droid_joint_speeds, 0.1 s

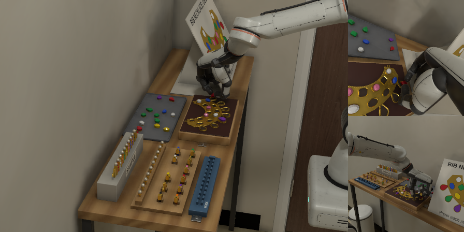R joints 1 -12 123 -55 59 41, 510 -108 892, -11 -14 -98, 77 -64 0, 0, tips 24 50 154, 26 81 156, 9 63 94, -14 59 84, -31 58 76. Torso joints 319. Base. Camera 338 1573 1685, 16 -87 -46, -98 -19 4

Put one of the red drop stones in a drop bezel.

[-0.03, 0.05, -0.02, -0.07, 0.09, 0.14, 1.00, 0.000, 0.000, 0.000, 0.000, 0.000, 0.000, 0.000, 0.000, 0.000, 0.000, 0.000, 0.000, 0.000, 0.000, 0.000, 0.000, 0.000, 0.000, 0.00]
